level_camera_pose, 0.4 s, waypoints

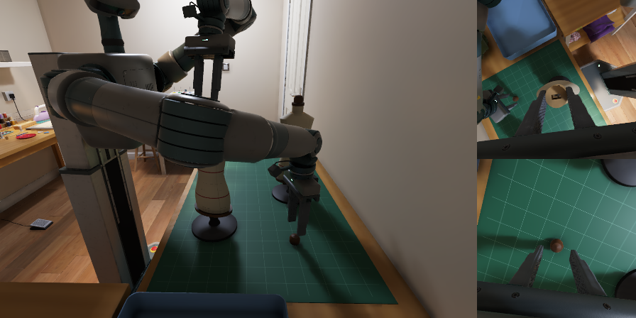R 166 460 566, 0 100 0, -21 1 98, 54. L -91 109 647, -11 96 -27, -93 0 38, 39. Base. Camera 528, -1 40 92, 100 2 0
R541615392500600500479501598054 L477527412489596473407500538039 B500500500

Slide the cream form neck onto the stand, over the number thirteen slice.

R541615392500600499479501598054 L477531412488595472407499538029
